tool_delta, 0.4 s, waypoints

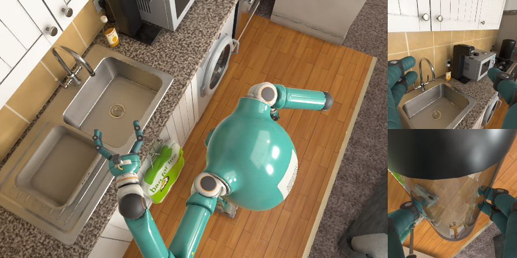R 384 1772 779, 1 100 -1, 99 -1 17, 73, tips 0 -47 145, 12 43 147, -12 44 147. L -264 859 351, -27 0 96, 96 0 27, 99, tips 0 59 146, 12 -58 146, -12 -58 147. Camera 2315, -4 93 38, 100 4 0

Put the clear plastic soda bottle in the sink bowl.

R587407422503500546485t500521497i500482498m500481498 L500500500500500500501t500500500i500500500m500500500
